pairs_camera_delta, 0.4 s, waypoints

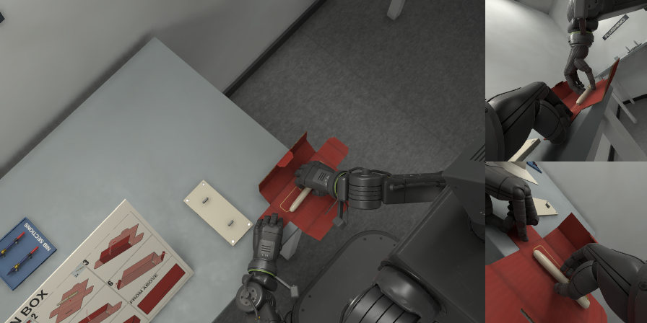R 153 62 1506, -5 24 97, -85 -52 8, 22, tips 13 22 105, 18 57 106, 3 57 106, -11 57 102, -23 58 92. L 85 139 1493, 22 -43 88, -6 89 45, 0, tips 18 -37 68, 14 -42 105, 5 -37 62, -9 -34 56, -19 -33 50. Base. Camera 1467, -1 -32 -95

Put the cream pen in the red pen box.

R: position x=-10 y=-14 z=-10 rotation rx=+4.8 ry=-4.0 rz=+9.3 grip=+1 thumb thumb_x=+0 thumb_y=+0 thumb_z=+0 index index_x=+0 index_y=+1 index_z=+0 middle middle_x=+0 middle_y=+0 middle_z=+0 ring ring_x=+0 ring_y=+0 ring_z=+0 little little_x=+0 little_y=+0 little_z=+0 | L: position x=+0 y=+1 z=+4 rotation rx=-0.2 ry=-0.1 rz=+0.0 thumb thumb_x=+0 thumb_y=+0 thumb_z=+0 index index_x=+0 index_y=+2 index_z=-1 middle middle_x=+0 middle_y=+0 middle_z=+0 ring ring_x=+0 ring_y=+0 ring_z=+0 little little_x=+0 little_y=+0 little_z=+0 | base forward=+0 left=+0 turn_left=+0.0
